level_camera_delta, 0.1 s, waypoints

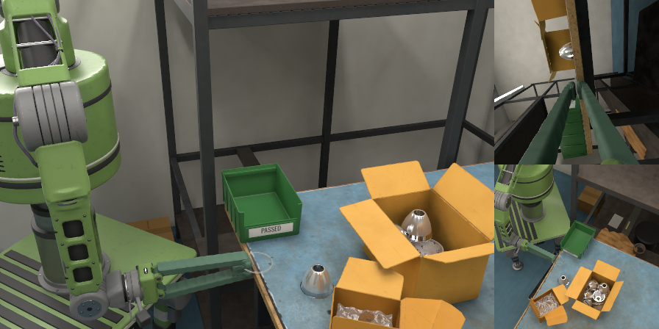R -18 727 869, 96 0 27, 0 100 0, 1. Camera 729, 0 48 88, 100 1 0

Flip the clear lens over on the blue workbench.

R513465504500500500499
